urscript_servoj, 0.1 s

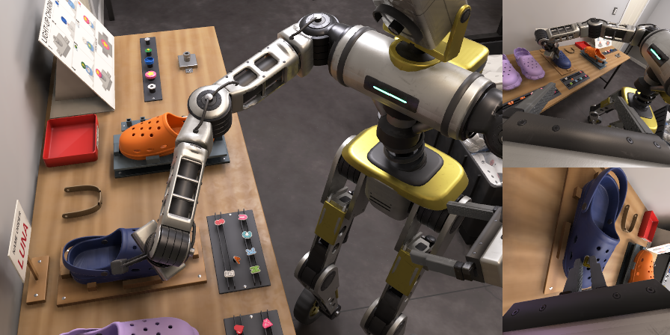R joints 81 11 -103 46 -112 102 40, 554 -247 903, -13 -60 -79, -3 -79 61, 15. L joints 16 57 18 119 -50 92 -38, 318 227 1164, 3 -90 -43, -100 -5 5, 110. Torso joints 446. Base. Camera 892 376 1830, -51 -49 -71, -68 73 -1
servoj([1.4122, 0.2002, -1.7925, 0.7954, -1.9499, 1.7719, 0.6985]) # right
rq_move(221) # right
servoj([0.2766, 0.9980, 0.3166, 2.0848, -0.8810, 1.6105, -0.6605]) # left
rq_move(0) # left
set_torso([0.446])
set_base([0.000, 0.000, 0.0000])

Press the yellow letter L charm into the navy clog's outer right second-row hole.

servoj([1.4030, 0.2003, -1.7968, 0.7825, -1.9550, 1.7607, 0.7018]) # right
rq_move(227) # right
